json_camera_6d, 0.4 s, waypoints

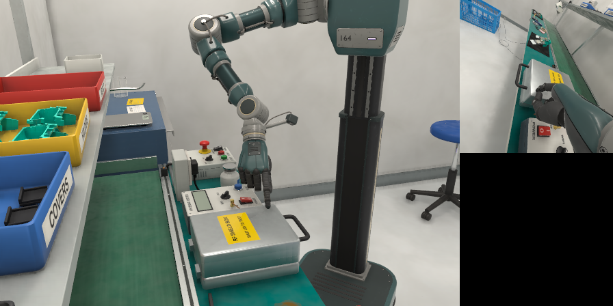R 87 106 1036, 11 93 34, -11 35 -93, 0, tips 33 78 94, 28 110 121, 5 40 64, -10 37 59, -22 37 54. Camera 568, -3 -93 -36
{"arm": {"position": [0.087, 0.106, 1.036], "rotation": [0.987, -0.067, -0.147, -0.114, 0.352, -0.929], "gripper": 0.000, "thumb": [0.033, 0.078, 0.094], "index": [0.028, 0.110, 0.121], "middle": [0.005, 0.040, 0.064], "ring": [-0.010, 0.037, 0.059], "little": [-0.022, 0.037, 0.054]}}

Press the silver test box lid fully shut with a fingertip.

{"arm": {"position": [0.086, 0.106, 1.037], "rotation": [0.987, -0.064, -0.147, -0.114, 0.361, -0.925], "gripper": 0.000, "thumb": [0.033, 0.078, 0.094], "index": [0.029, 0.110, 0.121], "middle": [0.005, 0.040, 0.064], "ring": [-0.010, 0.037, 0.059], "little": [-0.022, 0.037, 0.054]}}
